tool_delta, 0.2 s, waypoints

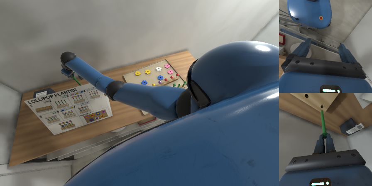R -480 601 494, -48 85 23, -41 1 -91, 11. L -237 750 -103, 0 100 0, -82 0 -58, 94. Base. Camera 824, 0 87 50, 100 0 0

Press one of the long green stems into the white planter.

R504500506500500500489 L500500500 B500500500
